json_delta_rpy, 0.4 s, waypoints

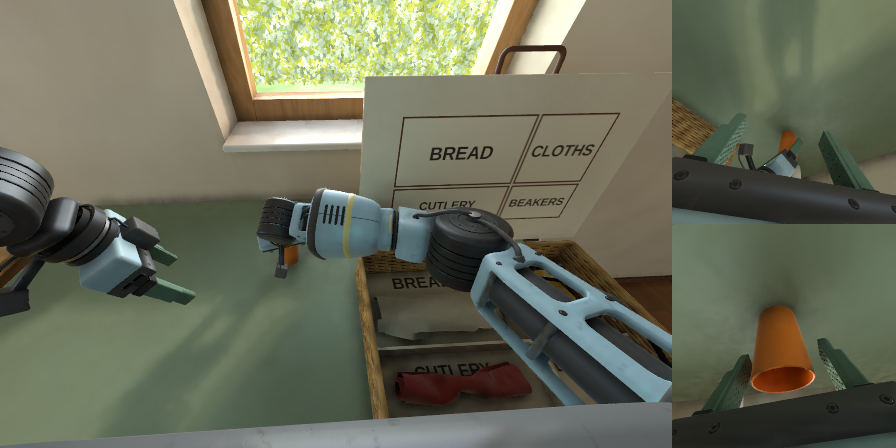R 581 110 55, 46 12 -88, -24 97 0, 76. L 395 250 210, 18 -23 -96, 78 63 -1, 85. Base. Head -3 46. Camera 186 -4 534, 70 -4 -72, -5 -100 0

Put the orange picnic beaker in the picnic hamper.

{"right": {"position": {"x": 0.2, "y": 0.0, "z": 0.0}, "grip": 0.64}, "base": {"forward": -0.2, "left": -0.2, "turn_left": 0.0}, "head": {"pan": 0.1, "tilt": -0.1}}
